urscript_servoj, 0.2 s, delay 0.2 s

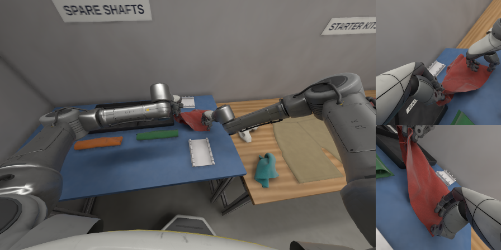R joints 83 40 -118 96 21 -32 100, 681 -63 17, 3 1 -100, 90 44 3, 29, tips 15 26 134, 25 72 135, 7 70 135, -12 69 132. L joints 56 47 -64 115 35 -74 67, 661 113 134, 3 -1 -100, -97 22 -3, 0, tips 17 -42 135, 25 -55 136, 8 -54 135, -11 -52 132. Torso joints 831. Base. Head 5 48. Camera 134 7 628, 66 6 -75, 9 -100 0
servoj([1.4538, 0.7041, -2.0603, 1.6818, 0.3706, -0.5555, 1.7499]) # right
rq_move(184) # right
set_thumb([0.015, 0.026, 0.134]) # right
set_index([0.025, 0.072, 0.135]) # right
set_middle([0.007, 0.070, 0.135]) # right
set_ring([-0.012, 0.069, 0.132]) # right
servoj([0.9733, 0.8264, -1.1176, 2.0030, 0.6059, -1.2849, 1.1676]) # left
rq_move(255) # left
set_thumb([0.017, -0.042, 0.135]) # left
set_index([0.025, -0.055, 0.136]) # left
set_middle([0.008, -0.054, 0.135]) # left
set_ring([-0.011, -0.052, 0.132]) # left
set_torso([0.831])
set_base([0.000, 0.000, 0.0000])
set_head([0.0872, 0.8382])

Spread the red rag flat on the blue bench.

servoj([1.4490, 0.6848, -2.0562, 1.6436, 0.3823, -0.5404, 1.7416]) # right
rq_move(225) # right
set_thumb([0.014, 0.027, 0.134]) # right
set_index([0.025, 0.065, 0.136]) # right
set_middle([0.007, 0.062, 0.135]) # right
set_ring([-0.012, 0.059, 0.132]) # right
servoj([0.9741, 0.8260, -1.1174, 2.0010, 0.6076, -1.2840, 1.1665]) # left
rq_move(254) # left
set_thumb([0.023, -0.086, 0.111]) # left
set_index([0.019, -0.031, 0.124]) # left
set_middle([0.006, -0.044, 0.129]) # left
set_base([0.000, 0.000, 0.0002])
